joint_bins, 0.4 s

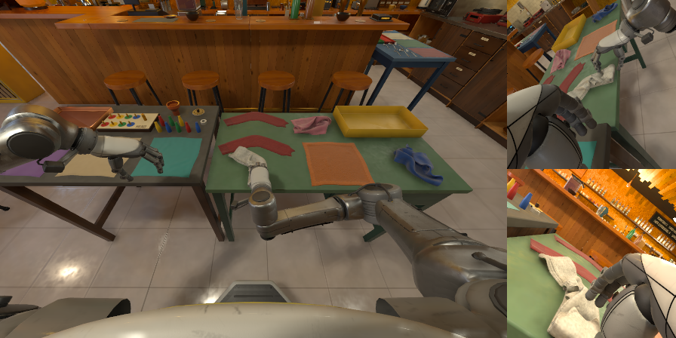R joints 47 30 -89 118 -18 -97 100, 543 -9 849, 45 0 -89, 89 1 45, 59, tips 13 14 134, 25 89 135, 7 89 136, -12 89 132. L joints 8 87 -5 135 99 -58 -15, 461 343 1000, 0 0 -100, -50 87 0, 69, tips 12 -8 134, 25 -94 135, 7 -93 135, -11 -94 131. Torso joints 721. Base. Head 0 50. Camera 131 2 1415, 64 0 -77, 0 -100 0

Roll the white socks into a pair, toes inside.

124 126 120 121 109 127 134 166 128 126 128 128 130 128 128 130 128 128 130 128 128 128 128 128 128 128 128 170 128 128 128 128 128 128 128 128 128 128 128 128 128 128 128 128 128 128
